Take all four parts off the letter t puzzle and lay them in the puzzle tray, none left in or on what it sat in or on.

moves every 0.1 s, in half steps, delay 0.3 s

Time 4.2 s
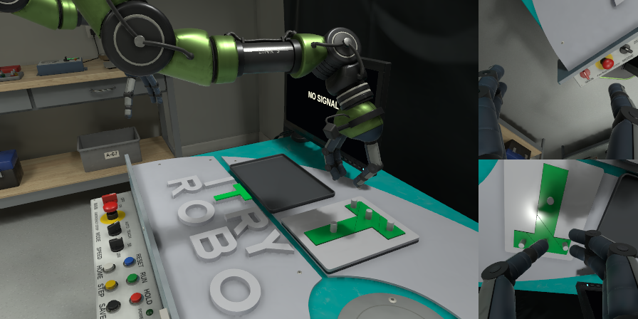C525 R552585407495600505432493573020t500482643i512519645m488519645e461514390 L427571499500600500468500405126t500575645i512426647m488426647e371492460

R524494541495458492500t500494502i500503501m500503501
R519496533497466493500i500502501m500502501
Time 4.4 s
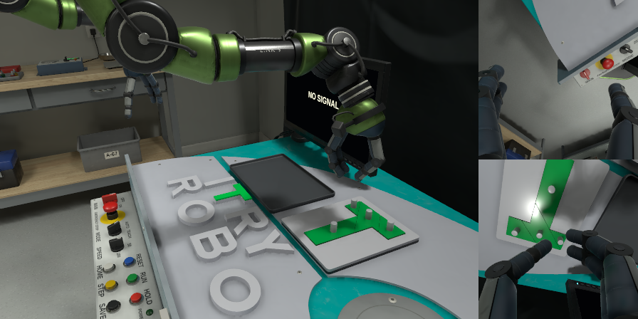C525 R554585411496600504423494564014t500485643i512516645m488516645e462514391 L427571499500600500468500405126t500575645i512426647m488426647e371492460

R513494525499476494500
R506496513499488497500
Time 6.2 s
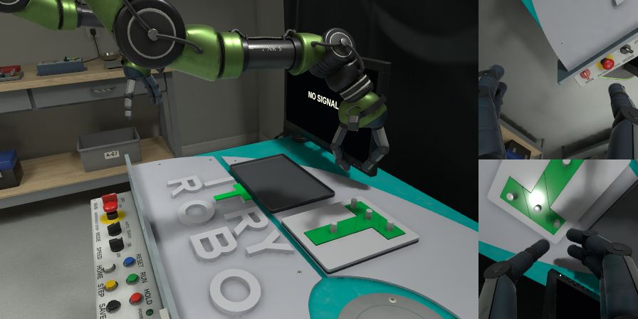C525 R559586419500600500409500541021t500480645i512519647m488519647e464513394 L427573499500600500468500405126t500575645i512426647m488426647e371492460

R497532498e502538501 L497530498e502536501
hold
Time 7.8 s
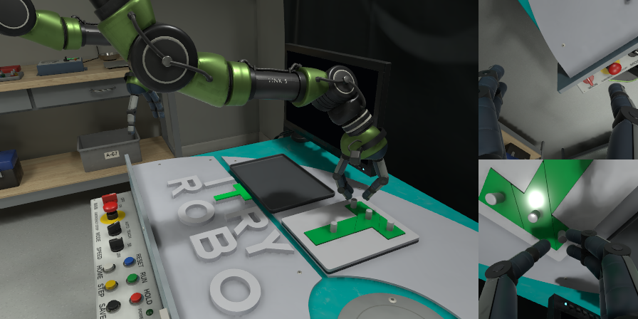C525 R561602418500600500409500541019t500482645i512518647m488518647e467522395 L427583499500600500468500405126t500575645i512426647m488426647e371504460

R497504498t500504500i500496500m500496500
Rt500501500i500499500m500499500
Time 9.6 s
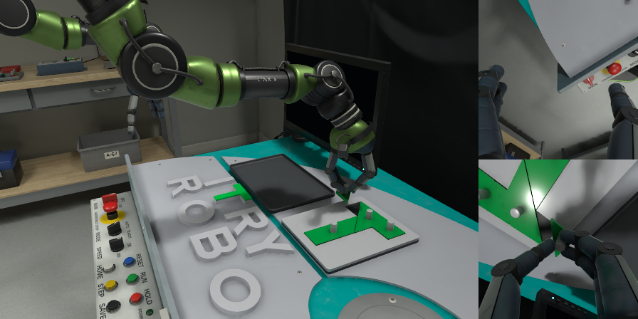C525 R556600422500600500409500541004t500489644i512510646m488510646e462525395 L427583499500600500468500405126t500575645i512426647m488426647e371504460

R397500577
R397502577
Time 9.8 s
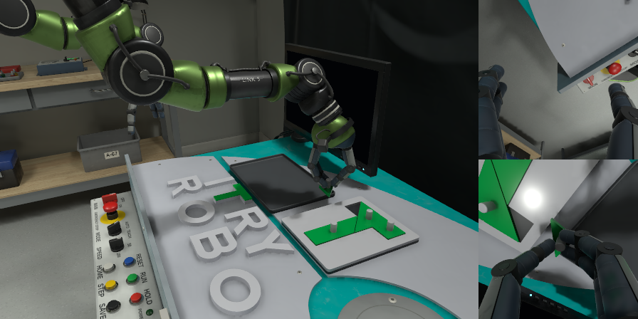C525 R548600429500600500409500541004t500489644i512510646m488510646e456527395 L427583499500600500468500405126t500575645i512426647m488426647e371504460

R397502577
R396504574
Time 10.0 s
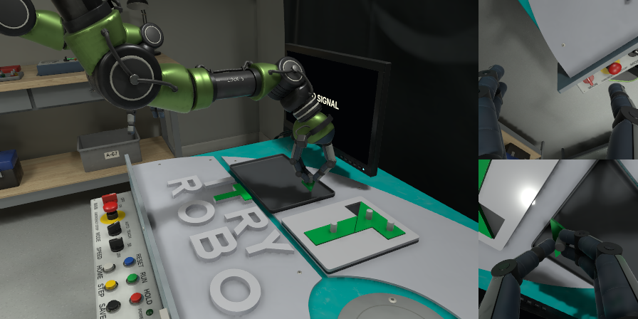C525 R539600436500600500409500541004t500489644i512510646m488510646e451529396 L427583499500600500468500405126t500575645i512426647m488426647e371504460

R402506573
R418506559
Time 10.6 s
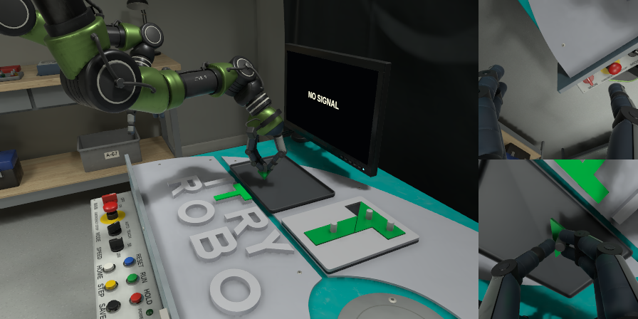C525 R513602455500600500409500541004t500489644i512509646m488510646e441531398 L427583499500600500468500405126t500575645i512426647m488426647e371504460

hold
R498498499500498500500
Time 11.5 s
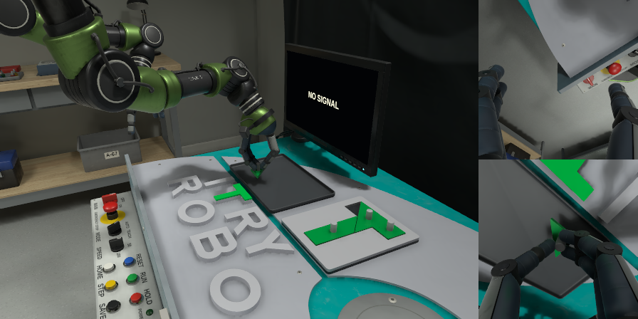C525 R509603459500600500408500540004t500489644i512509646m488510646e440531399 L427583499500600500468500405126t500575645i512426647m488426647e371504460

R497514501
R498506499
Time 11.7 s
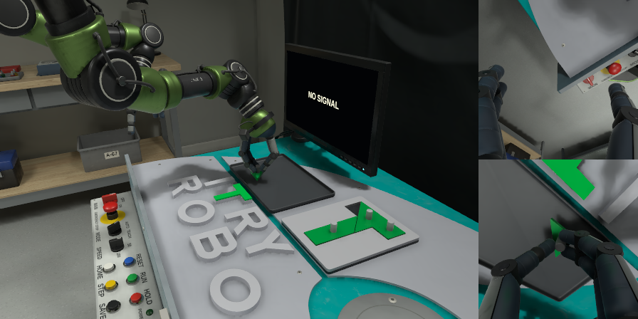C525 R509605460500600500408500540004t500489644i512509646m488510646e441530400 L427583499500600500468500405126t500575645i512426647m488426647e371504460

hold
hold
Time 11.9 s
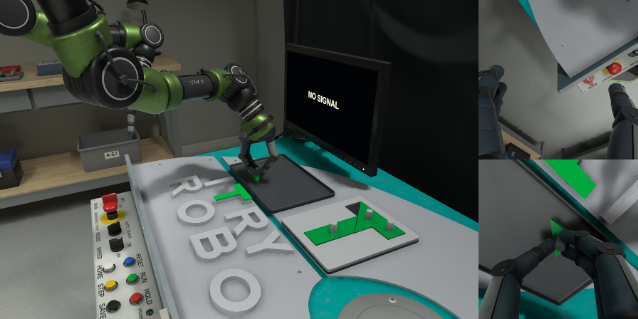C525 R508607460500600500408500540004t500489644i512509646m488510646e441530400 L427583499500600500468500405126t500575645i512426647m488426647e371504460

Ri500499500
R498500499t500501500m500499500
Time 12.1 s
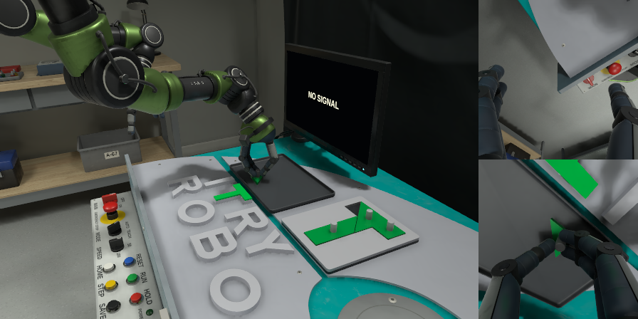C525 R508608461500600500408500540004t500489644i512509646m488510646e441530401 L427583499500600500468500405126t500575645i512426647m488426647e371504460

R498498499t500499500i500501500m500501500
R498496499t500498500i500502500m500502500
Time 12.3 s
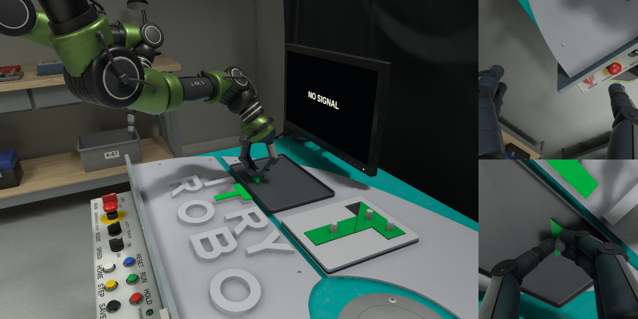C525 R508608460500600500408500540004t500489644i512509646m488510646e441530401 L427583499500600500468500405126t500575645i512426647m488426647e371504460

R497486498t500496500i500504500m500504500
R497474498t500495500i500505500m500505500
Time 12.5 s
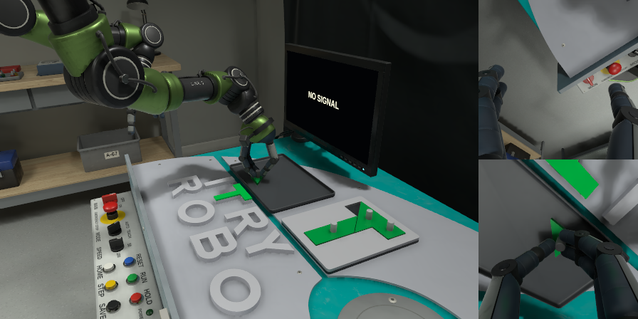C525 R509608461500600500408500540004t500488645i512510646m488510646e441530401 L427583499500600500468500405126t500575645i512426647m488426647e371504460

R497460498t500495500i500507500m500507500
R499450497t500496501
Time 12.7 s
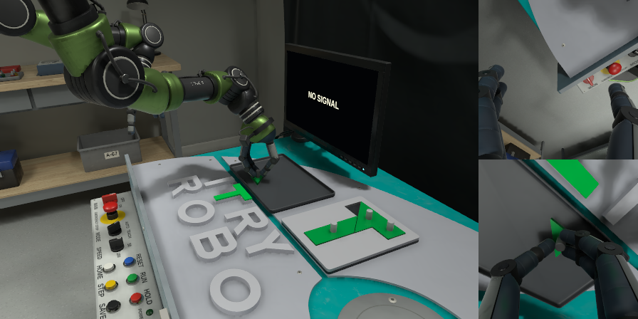C525 R509608461500600500408500540006t500487645i512511646m488511646e441530401 L427583499500600500468500405126t500575645i512426647m488426647e371504460

R511452486t500497501
R529460469
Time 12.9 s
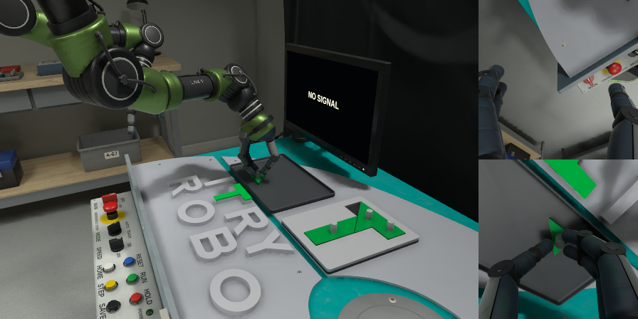C525 R508606460500600500408500540012t500484645i512514646m488514646e441530400 L427583499500600500468500405126t500575645i512426647m488426647e371504460

R556476445
R575488427
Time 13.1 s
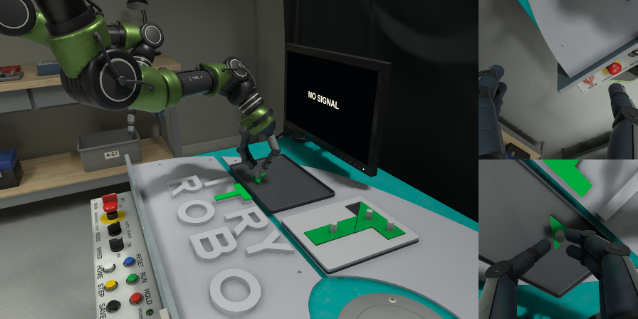C525 R509601460500600500408500540018t500482645i512517646m488517646e440531400 L427583499500600500468500405126t500575645i512426647m488426647e371504460

R588496414
R592496411
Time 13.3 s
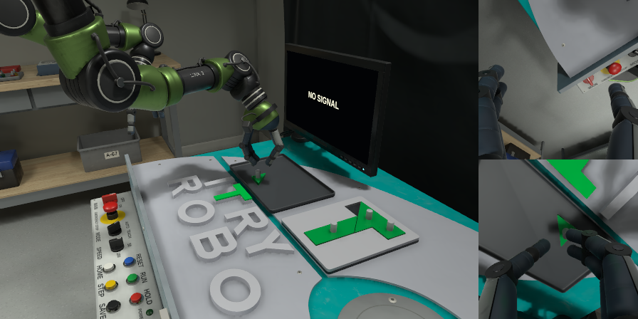C525 R512598457500600500408500540020t500481646i512518646m488518646e440531398 L427583499500600500468500405126t500575645i512426647m488426647e371504460

R592498411
R590498410
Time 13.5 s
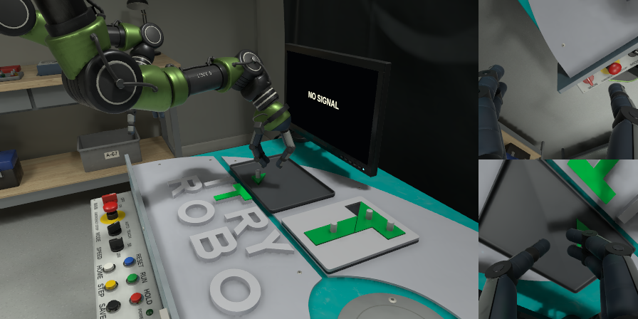C525 R519598451499600500408499540020t500481646i512518646m488518646e442531397 L427583499500600500468500405126t500575645i512426647m488426647e371504460

R590498410
R592496411
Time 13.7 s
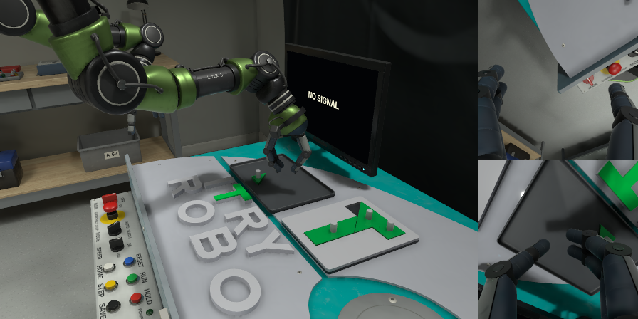C525 R525598445499600500408499540020t500481646i512518646m488518646e444531395 L427583499500600500468500405126t500575645i512426647m488426647e371504460

R592496411
R592496411
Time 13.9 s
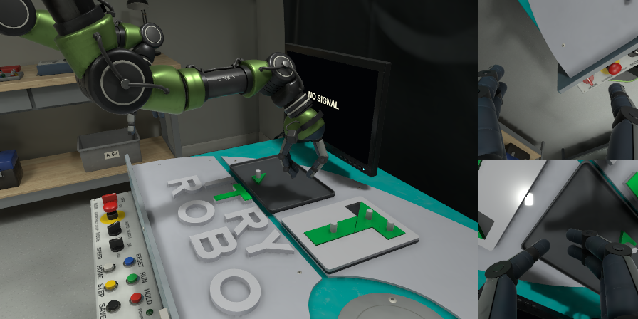C525 R535598435499600500408499540020t500481646i512518646m488518646e447530394 L427583499500600500468500405126t500575645i512426647m488426647e371504460

R590498410
R585498414
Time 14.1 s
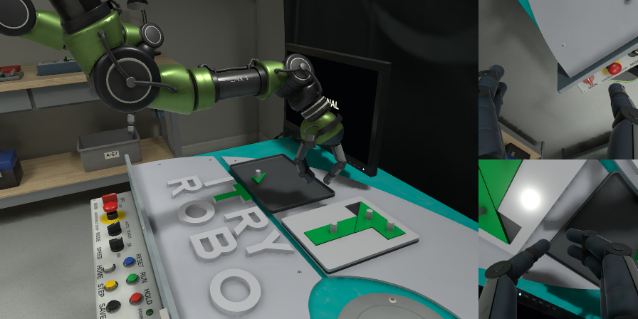C525 R544598428499600500408499540020t500481646i512518646m488518646e451529394 L427583499500600500468500405126t500575645i512426647m488426647e371504460

R571496429
R552496448
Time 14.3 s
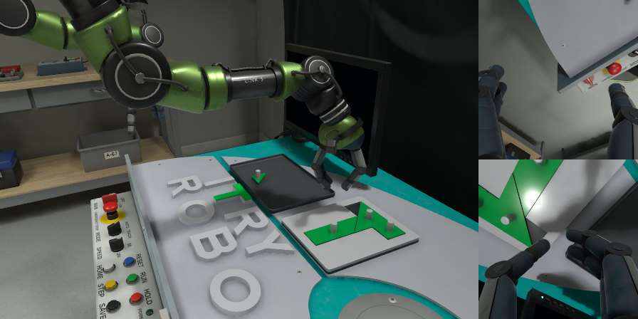C525 R552598420499600500408499540020t500481646i512518646m488518646e456528393 L427583499500600500468500405126t500575645i512426647m488426647e371504460

R529496469
hold
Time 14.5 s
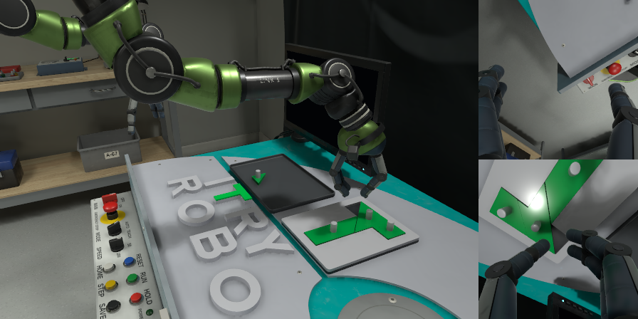C525 R560598412499600500408499540020t500481646i512518646m488518646e462525392 L427583499500600500468500405126t500575645i512426647m488426647e371504460

hold
hold
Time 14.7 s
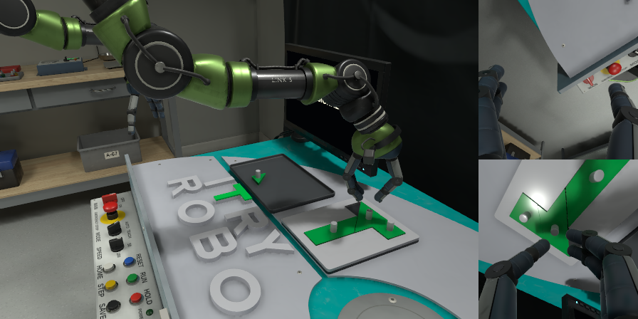C525 R564598408499600500408499540020t500481646i512518646m488518646e466523391 L427583499500600500468500405126t500575645i512426647m488426647e371504460

R497514498
R498530496t500501500
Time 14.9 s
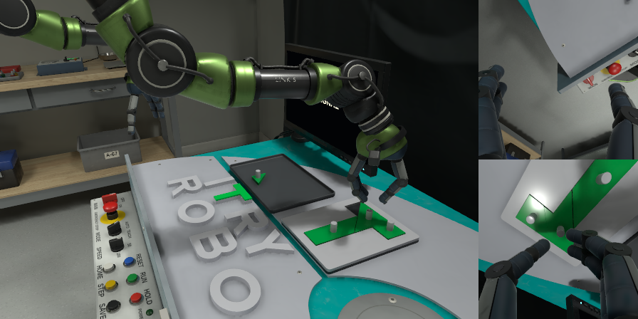C525 R565598407500600500408500540020t500481646i512518646m488518646e468523391 L427583499500600500468500405126t500575645i512426647m488426647e371504460

R500542496t500504499i500498500m500498500
R500542496t500504500i500497500m500497500
R499534497t500505500i500495500m500495500
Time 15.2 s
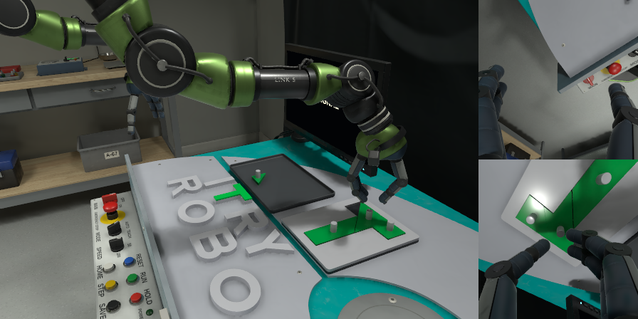C525 R565598407500600500408500540020t500481646i512518646m488518646e468523391 L427583499500600500468500405126t500575645i512426647m488426647e371504460

R497524498t500504500i500495500m500495500
R496512500t500505500i500495500m500501500
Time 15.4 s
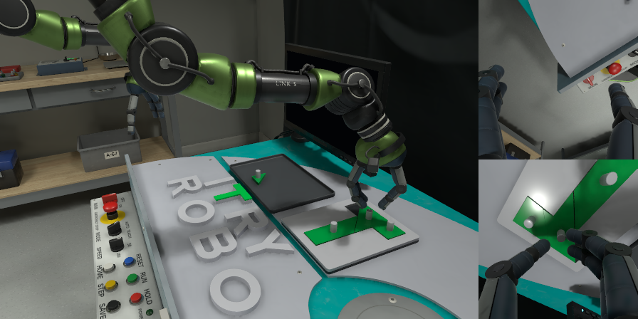C525 R565602407500600500408500540019t500482645i512518646m488518646e469522391 L427583499500600500468500405126t500575645i512426647m488426647e371504460

Rt500501500i500498500m500499500
Rt500502499i500499499m500497499 L497498498
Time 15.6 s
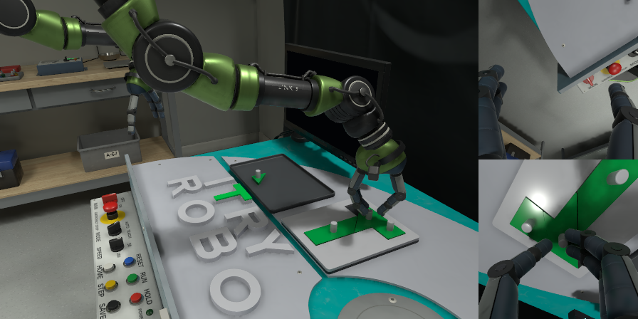C525 R566606407500600500408500540014t500485645i512516646m488516646e471521391 L427583499500600500468500405126t500575645i512426647m488426647e371504460

Rt500503499i500498499m500495499
hold
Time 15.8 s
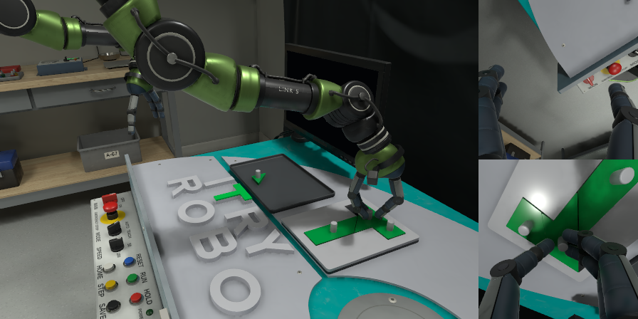C525 R565608407500600500408500540010t500487645i512513647m488515647e471521391 L427583499500600500468500405126t500575645i512426647m488426647e371504460

hold
R498498499
R497496501
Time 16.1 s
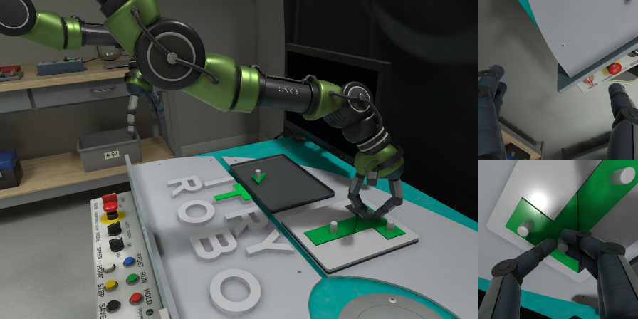C525 R565608407500600500408500540006t500489645i512511646m488514647e471521391 L427583499500600500468500405126t500575645i512426647m488426647e371504460

R497490501
R497482501
R497472501
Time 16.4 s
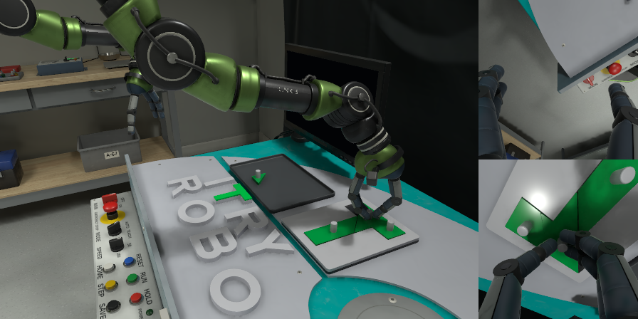C525 R565608407500600500408500540004t500490645i512510646m488514647e471521391 L427583499500600500468500405126t500575645i512426647m488426647e371504460

R494466501
R484464514
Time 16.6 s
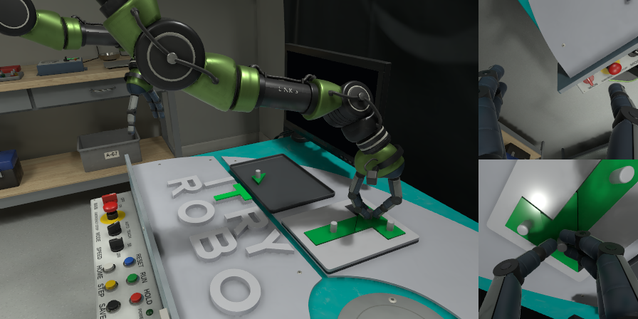C525 R565607407500600500408500540004t500490645i512510646m488513646e471521391 L427583499500600500468500405126t500575645i512426647m488426647e371504460

R466468531
R445478557
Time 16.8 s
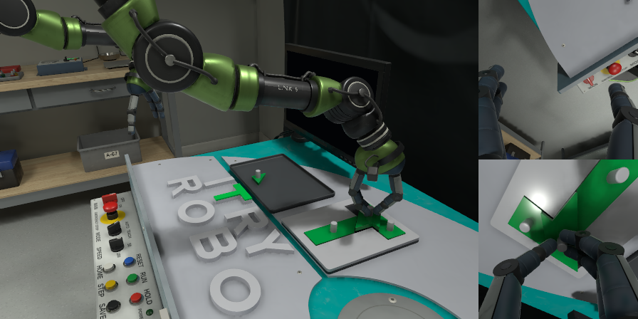C525 R566605407500600500408500540004t500490645i512510646m488513646e470521391 L427583499500600500468500405126t500575645i512426647m488426647e371504460

R426490579
R416496591
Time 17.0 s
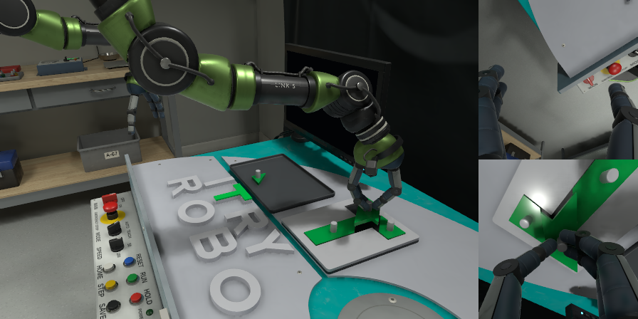C525 R564602408500600500408500540004t500490645i512510646m488513646e469522391 L427583499500600500468500405126t500575645i512426647m488426647e371504460

R412498594
R411498595
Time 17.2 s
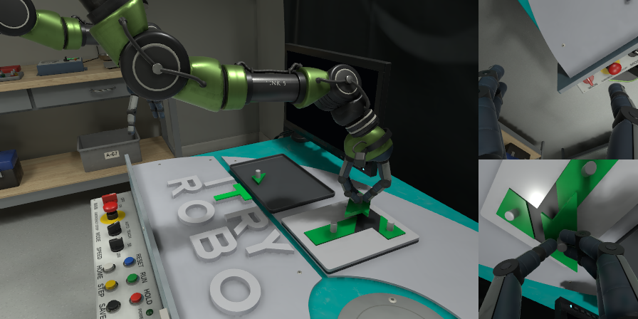C525 R559600414500600500408500540004t500490645i512510646m488513646e465524392 L427583499500600500468500405126t500575645i512426647m488426647e371504460

R412498594
R411500595
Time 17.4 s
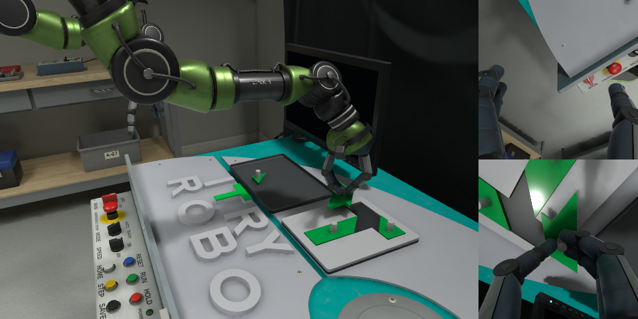C525 R552600422500600500408500540004t500490645i512510646m488513646e460526393 L427583499500600500468500405126t500575645i512426647m488426647e371504460

R412504594
R412504594
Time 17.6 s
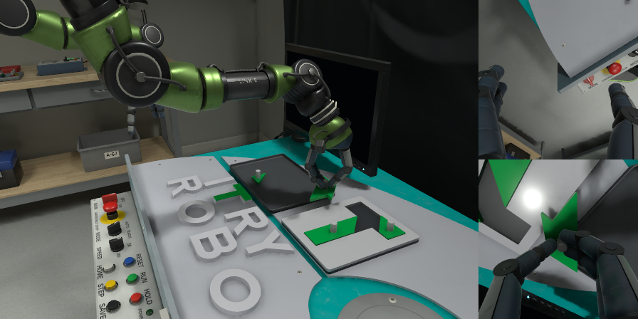C525 R545600431500600500408500540004t500490645i512510646m488513646e455528395 L427583500500600500468500405126t500575645i512426647m488426647e371504460

R416506589
R429506576
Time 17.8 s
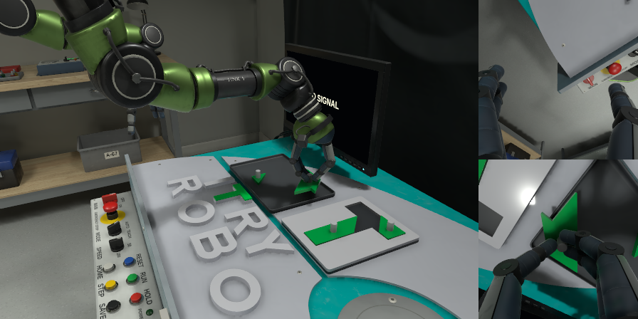C525 R539600437500600500408500540004t500490645i512510646m488513646e451528396 L427583499500600500468500405126t500575645i512426647m488426647e371504460

R446504556
R469502530
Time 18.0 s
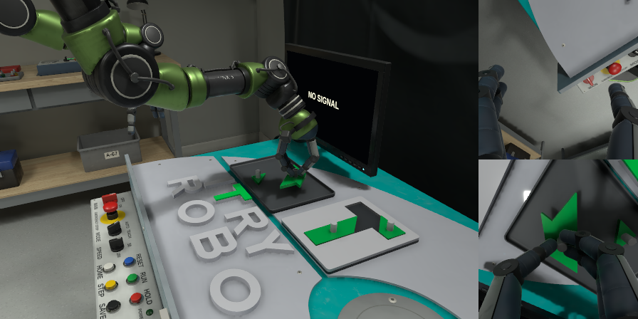C525 R530601447500600500408500540004t500490645i512510646m488513646e449529398 L427583499500600500468500405126t500575645i512426647m488426647e371504460

hold
hold
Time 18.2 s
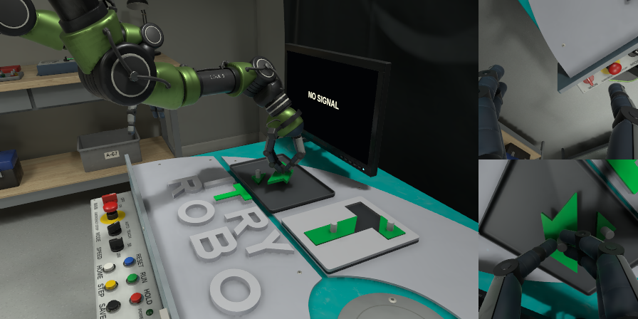C525 R523602454500600500408500540004t500490645i512510646m488513646e447529400 L427583500500600500468500405126t500575645i512426647m488426647e371504460

hold
hold
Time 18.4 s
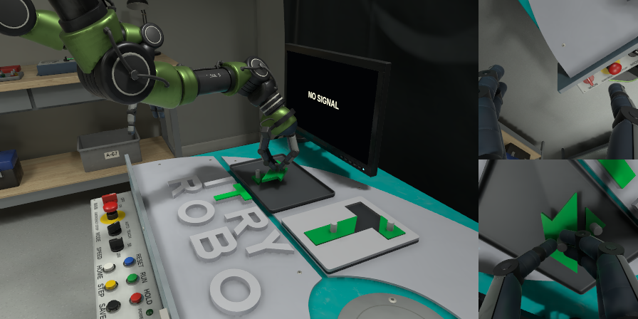C525 R521602457500600500408500540004t500490645i512510646m488513646e446529402 L427583500500600500468500405126t500575645i512426647m488426647e371504460

R497506501
R497516501
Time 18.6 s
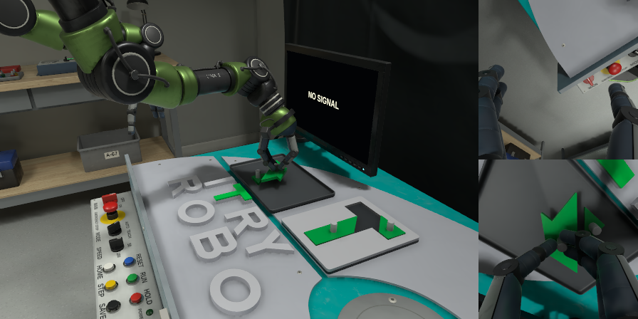C525 R521602457500600500408500540004t500490645i512510646m488513646e446529402 L427583499500600500468500405126t500575645i512426647m488426647e371504460

R497524501
R497524501
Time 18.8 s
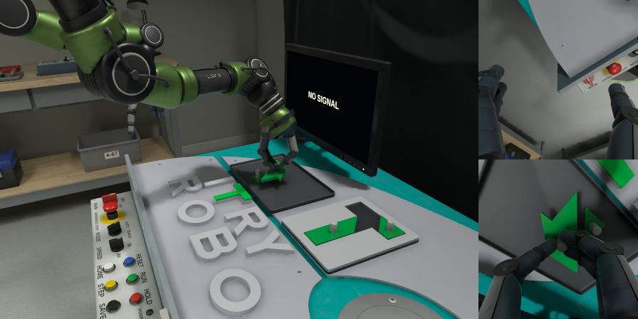C525 R521602457500600500408500540004t500490645i512510646m488513646e446529402 L427583499500600500468500405126t500575645i512426647m488426647e371504460

R498518499
R498512499
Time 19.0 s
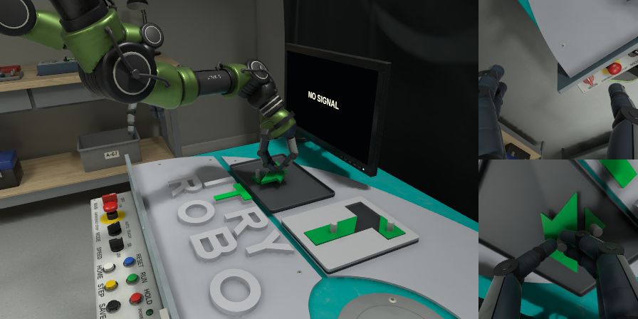C525 R521604457500600500408500540004t500490645i512510646m488513646e447528402 L427583499500600500468500405126t500575645i512426647m488426647e371504460

Rt500502499
hold
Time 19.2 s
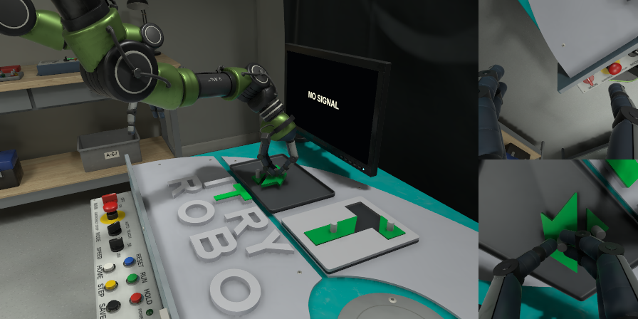C525 R521607457500600500408500540004t500490645i512510646m488513646e447528403 L427583499500600500468500405126t500575645i512426647m488426647e371504460

hold
R497500498t500501500m500498500
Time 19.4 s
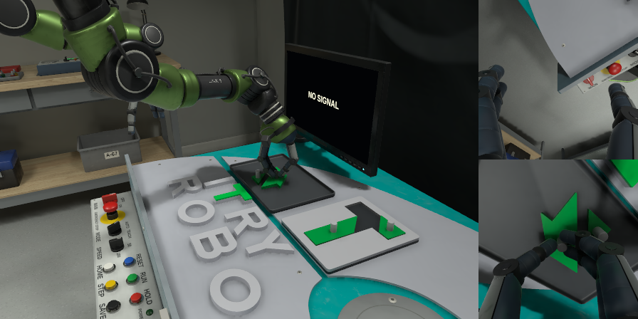C525 R521608457500600500408500540004t500490645i512510646m488513646e447528403 L427583499500600500468500405126t500575645i512426647m488426647e371504460

Rt500501500m500499500
Rt500499500i500501500m500501500
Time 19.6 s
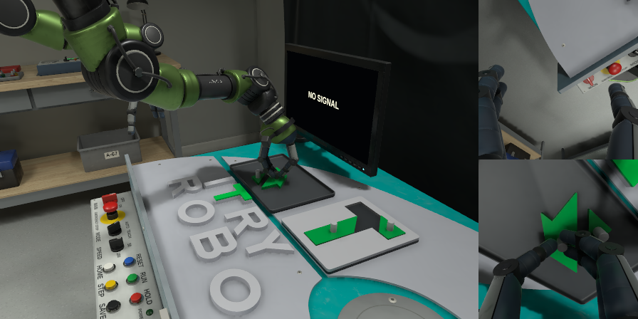C525 R521608457500600500408500540004t500491644i512510646m488513646e448528403 L427583499500600500468500405126t500575645i512426647m488426647e371504460

R498494499t500498500i500503500m500502500
R498486499t500496500i500504500m500504500
